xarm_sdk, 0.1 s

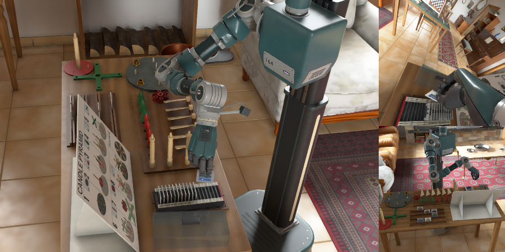R 450 111 161, 2 1 -100, 71 70 3, 0, tips 15 38 124, 24 51 125, 6 53 125, -10 43 56, -22 42 51. Base. Camera 1134 878 1155, -48 -61 -63, -81 59 5
arm.set_servo_cartesian([449.7, 110.9, 160.7, 178.6, 0.4, 134.5])
arm.set_gripper_position(0)
arm.move_thumb(15.0, 38.0, 124.2)
arm.move_index(23.8, 51.3, 125.3)
arm.move_middle(6.3, 52.9, 124.9)
arm.move_ring(-10.0, 43.5, 55.7)
arm.move_little(-21.7, 41.7, 51.1)
base.move(0.0, 0.0, 0.0)

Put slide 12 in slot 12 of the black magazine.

arm.set_servo_cartesian([449.3, 105.4, 156.8, 177.4, 0.7, 117.0])
arm.move_thumb(15.0, 47.0, 121.2)
arm.move_index(22.7, 47.7, 124.0)
arm.move_middle(5.7, 50.0, 123.8)
arm.move_ring(-10.1, 43.7, 55.4)
arm.move_little(-21.0, 40.8, 51.9)
base.move(0.1, -0.1, 0.0)
